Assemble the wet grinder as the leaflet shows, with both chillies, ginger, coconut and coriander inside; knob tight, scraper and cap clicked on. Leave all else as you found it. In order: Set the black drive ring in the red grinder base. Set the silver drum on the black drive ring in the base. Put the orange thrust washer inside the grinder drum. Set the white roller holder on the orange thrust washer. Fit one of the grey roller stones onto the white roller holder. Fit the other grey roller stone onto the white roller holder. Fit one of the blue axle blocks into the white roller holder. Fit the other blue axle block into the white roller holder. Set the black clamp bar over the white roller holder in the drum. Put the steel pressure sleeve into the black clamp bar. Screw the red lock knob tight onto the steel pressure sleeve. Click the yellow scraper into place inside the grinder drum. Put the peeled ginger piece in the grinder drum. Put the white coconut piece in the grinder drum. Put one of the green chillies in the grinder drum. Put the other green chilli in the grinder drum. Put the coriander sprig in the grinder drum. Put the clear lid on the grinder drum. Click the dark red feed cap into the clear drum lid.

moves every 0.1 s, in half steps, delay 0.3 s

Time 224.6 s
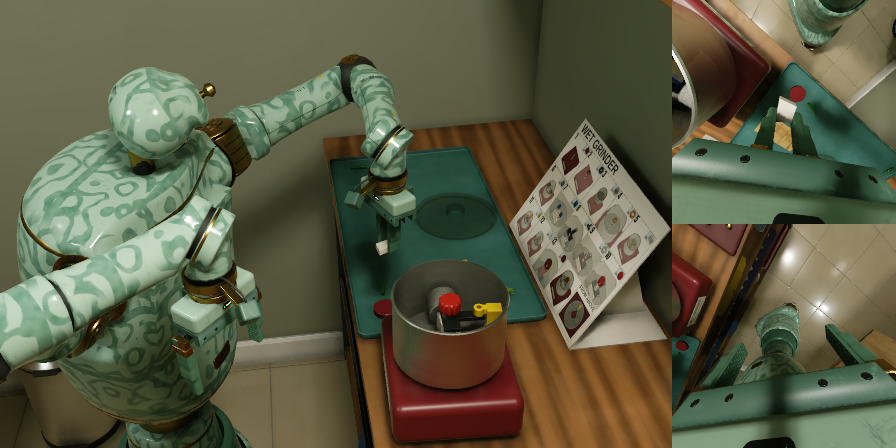C534 R450692451500600500439500421110e395637404 L513716548500600501453500588021e502665620

L532498379498536498500
L532504381498536498500
L527514399498530498500
L519532423498522498500
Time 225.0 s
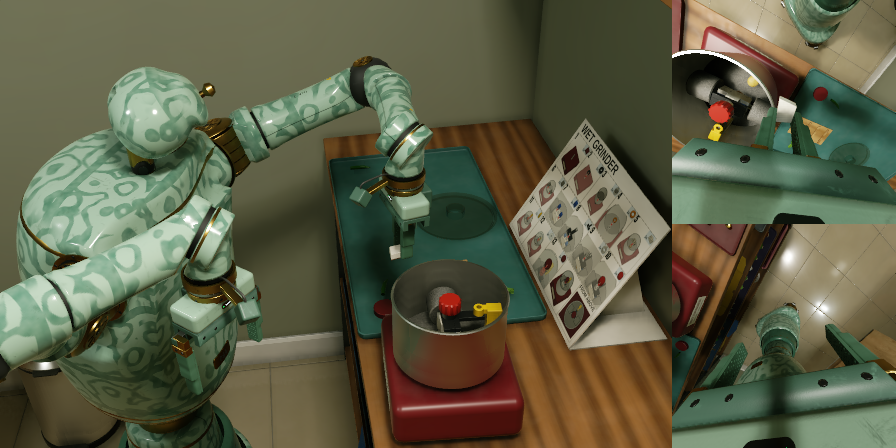C534 R450692451500600500439500421110e395637404 L518706526499600501474499597021e508658597

L513556460498512498500
L506578488
L502590502
L500586504e506548512
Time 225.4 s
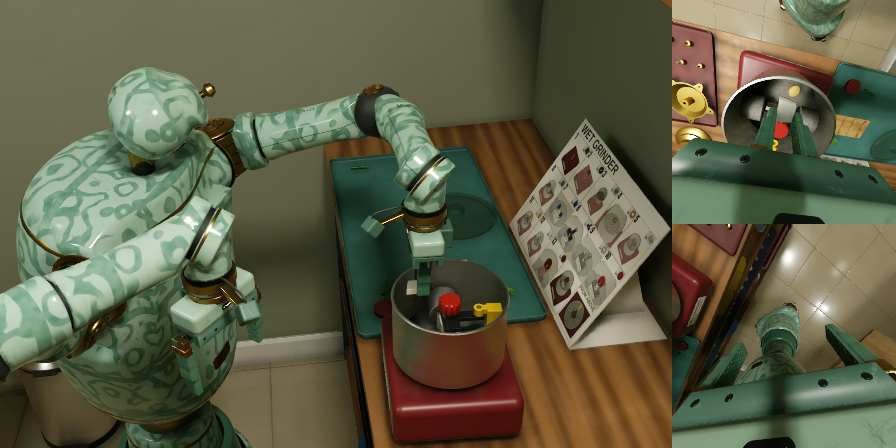C534 R450692451500600500439500421110e395637404 L523709504499600501496499600021e510663575

L500570502e504538506
L500550502
L500526502
hold
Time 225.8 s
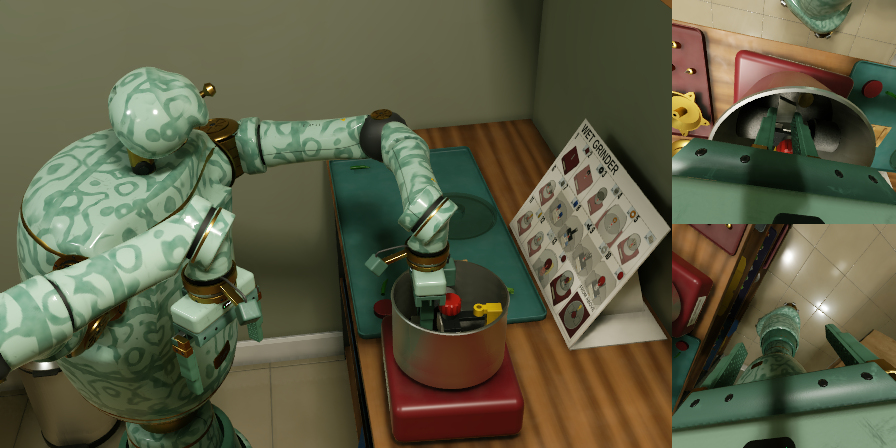C534 R450692451500600500439500421110e395637404 L523726502499600500498500600021e512674574

hold
L498498500
hold
hold
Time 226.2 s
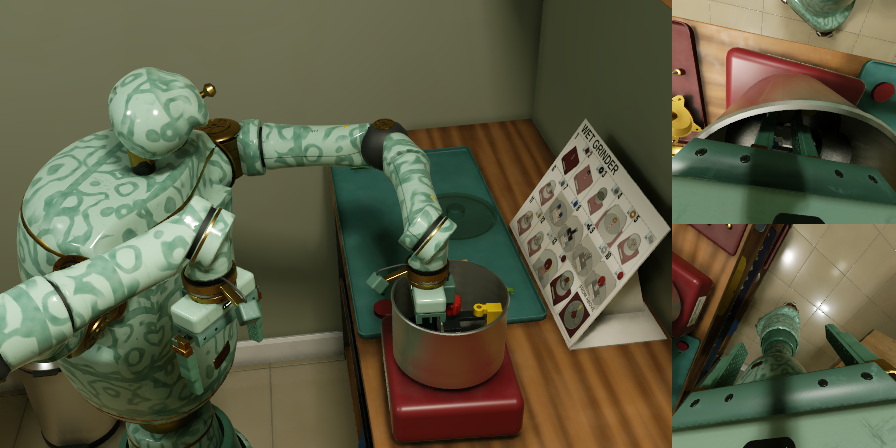C534 R450692451500600500439500421110e395638404 L524733502500600500498500600021e512678574

L498498500500500500512
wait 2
L500500500
L500484500
L500454500
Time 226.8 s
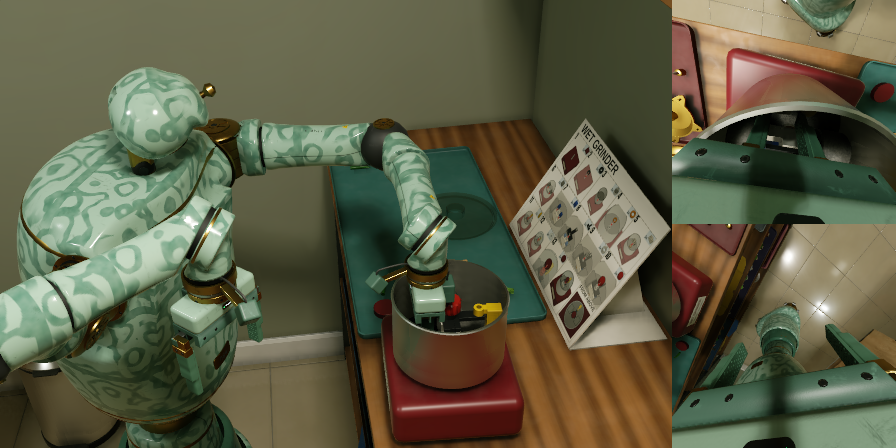C534 R450692451500600500439500421110e395638404 L523733502500600500498500600033e512678574

L500418500
L498392500
L501394520500492500500
L504420556500474500500
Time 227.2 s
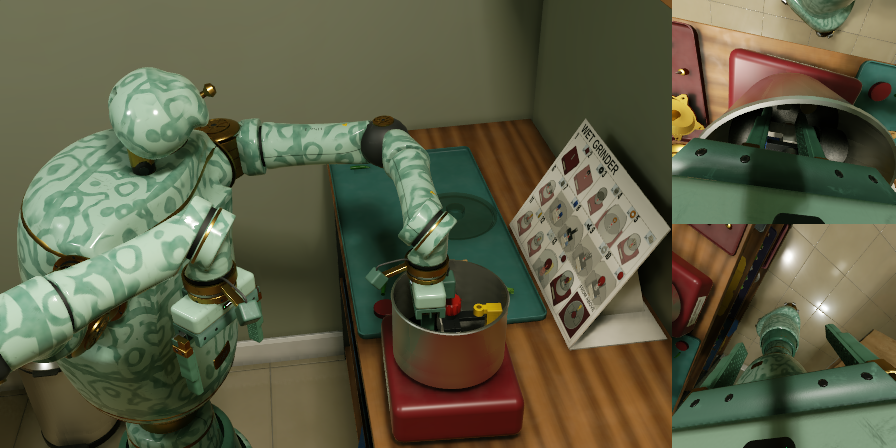C534 R450692451500600500439500421110e395638404 L524729502500600500498500600033e512675574

L507454592500458500500
L510480618500448500500
L509496630502444502509
L507502632502442502500
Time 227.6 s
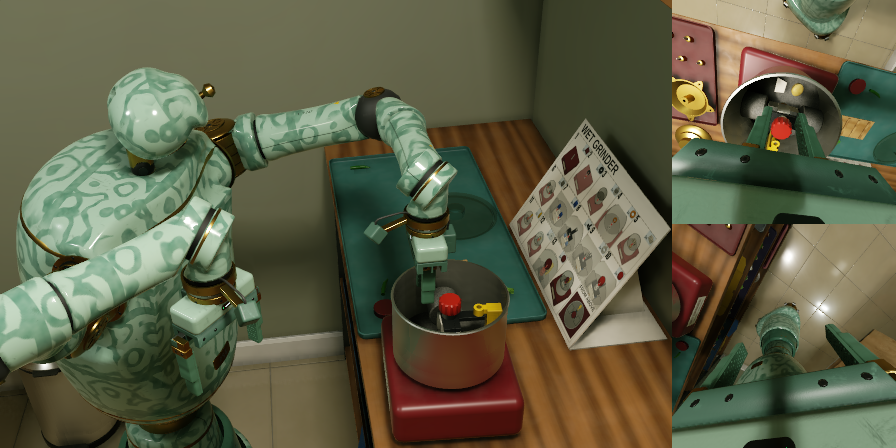C534 R450692451500600500439500421110e395638404 L524708507500600500490500599033e510662579

L503506632502442502500
L501516630502444502500
L497526630502444502500
L496532628502446502500
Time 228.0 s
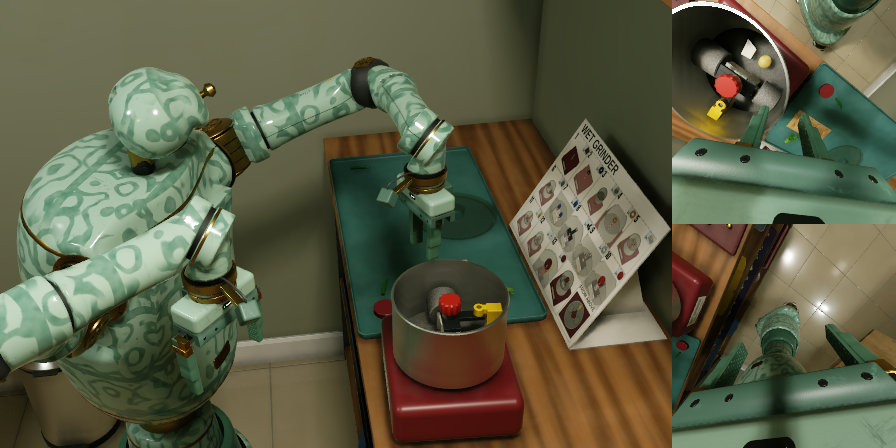C534 R450692451500600500439500421110e395638404 L526706533501600500452501588042e507658603

L496534628502446502500
L494536628502446502500
L492536628502446500500
L492536626502446500500
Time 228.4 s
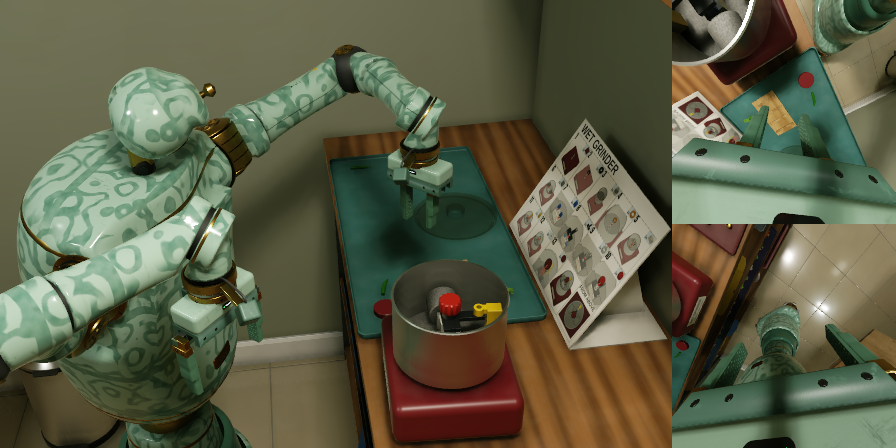C534 R450692451500600500439500421110e395638404 L527710560500600500422501562042e497662626

L490536626502446500500
L486538627502446502500
L484536627502448502500
L484536629502448500500
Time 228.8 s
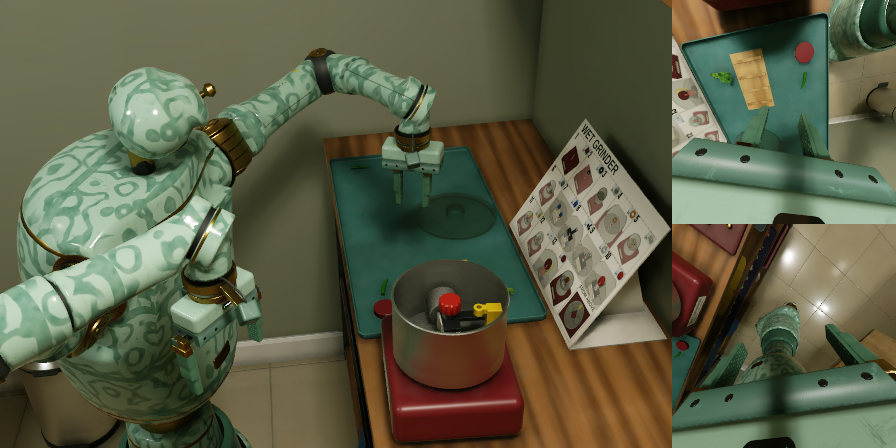C534 R450692451500600500439500421110e395638404 L526717586501600499404501527042e482671644

L482536629502448500500
L478536627502446502500e425542523
L476536625502446502500e433540516
L474536625502448500500e434534512
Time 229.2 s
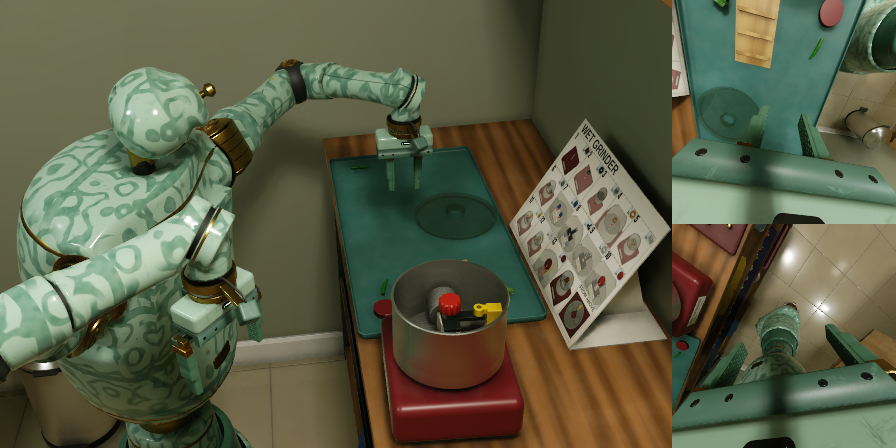C534 R450692451500600500439500421110e395638404 L524724613500600499401500489042e465681655

L472536627502448500500e442528508
L472536627502446500500e454528504
L472536625504446502500e462522501
L468536625504446502500e468522499
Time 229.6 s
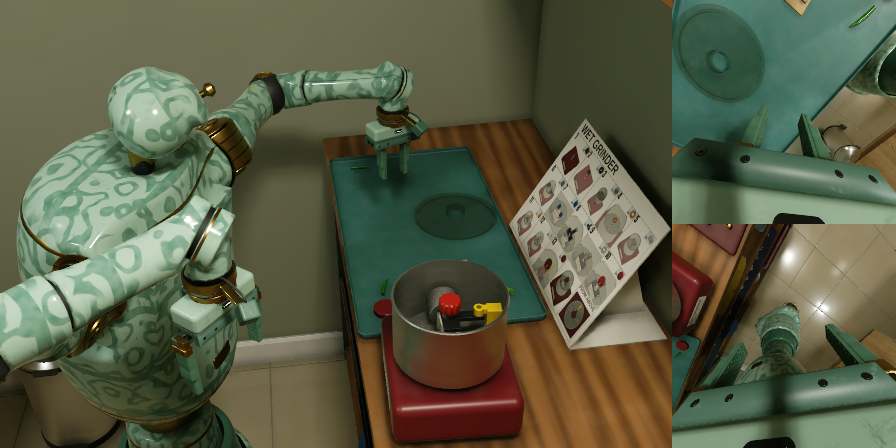C534 R450692451500600500439500421110e395638404 L520732639500600499412500453042e450689659

L464534625502446500500
L462534625502446500500
L460534623504446502500e496510498
L458536624504446502500
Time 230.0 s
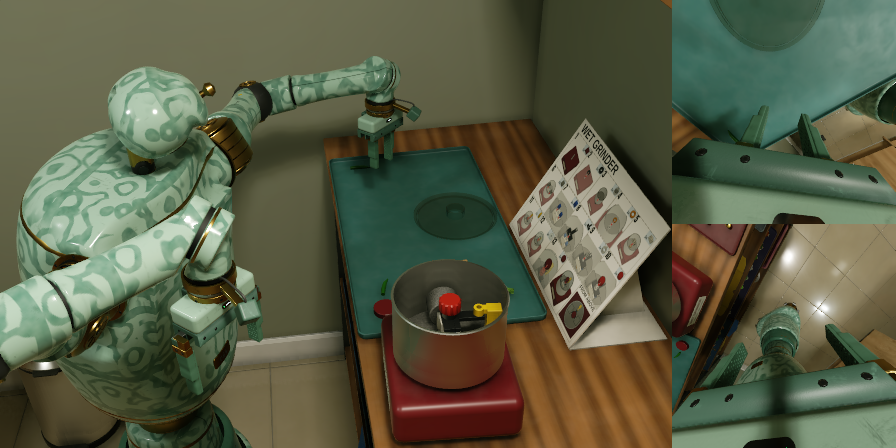C534 R450692451500600500439500421110e395637404 L514739665500600499436499423042e442694660

L460534619504446500500
L462532613504450500500
L469532589504460500500
L480536553504476500500
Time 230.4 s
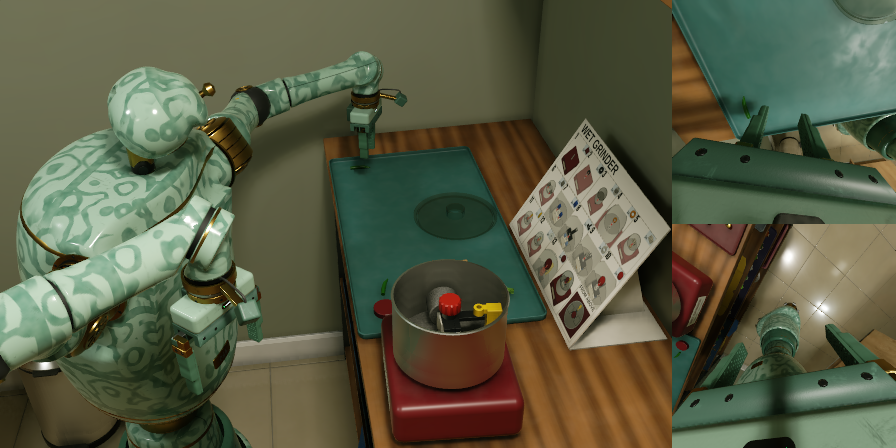C534 R450692451500600500439500421110e395637404 L507746691500600499470499404042e441696659

L489530526504490502500
hold
hold
hold
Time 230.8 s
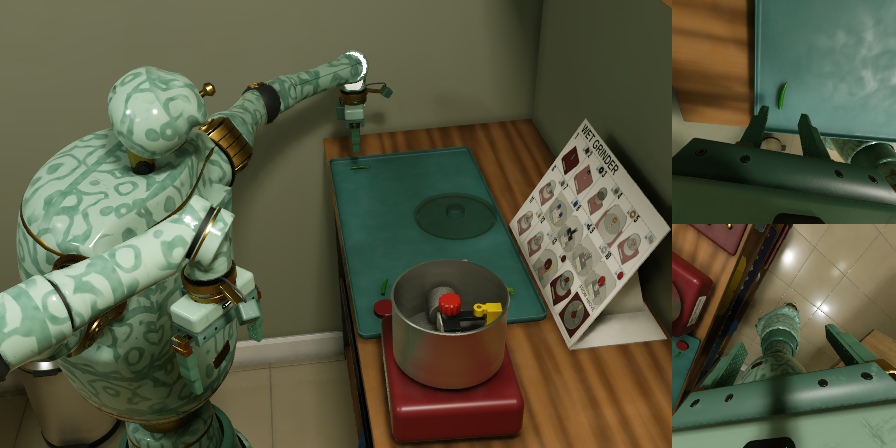C534 R450692451500600500439500421110e395637404 L501753708500600499498499400042e448695659

L498522500500500500497
L498546500
L498554502500502500497
L500548502
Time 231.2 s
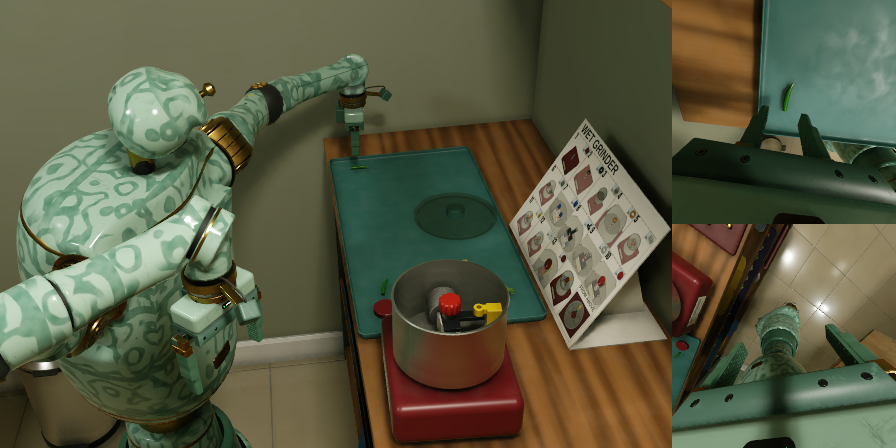C534 R450692451500600500439500421110e395637404 L500755710500600500499500400042e449695659

L500536500502500498497
L500526500
L498514500500500500497
hold
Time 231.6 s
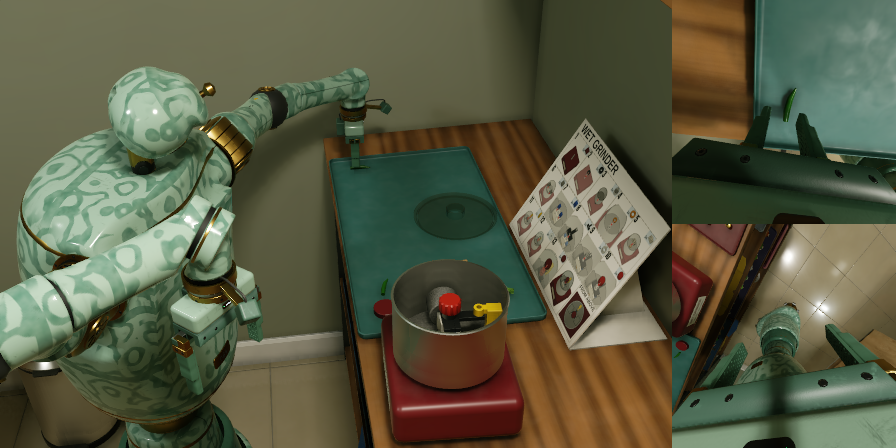C534 R450692451500600500439500421110e395637404 L500765710499600500499500400036e452697658

hold
L500502500500500500497
hold
L500500500500500500497
